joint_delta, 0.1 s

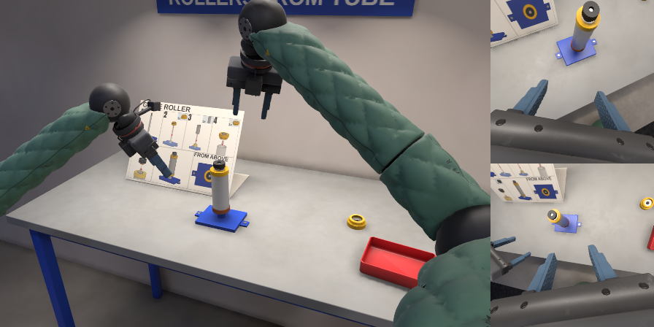R joints 83 15 -57 92 -110 99 45, 839 116 391, 30 28 -91, 42 -90 -14, 52. L joints 44 50 -25 113 -115 96 10, 786 354 224, 41 -23 -88, -48 -88 0, 78. Torso joints 714. Base. Camera 128 -257 633, 80 43 -42, 48 -88 -1

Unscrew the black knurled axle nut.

R512447470416498513497500 L500500500500500500500500 B500500500
